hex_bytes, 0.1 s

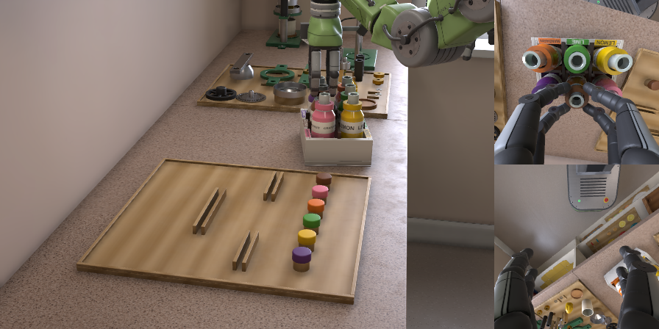R 480 371 1456, 0 100 0, -76 0 -65, 126, tips 18 -74 147, 18 74 147, -18 74 147, -18 -74 147. L 157 453 1433, 1 100 0, -1 0 -100, 17, tips 19 17 146, 18 -17 146, -18 -17 147, -18 18 147. Base. Camera 591, 0 40 92, 100 0 0

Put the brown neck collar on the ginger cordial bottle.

8008008008008008000008008008008008008008008008008008008007F2833762800800800B667F38188008007ED8018007EB800800800800800800800
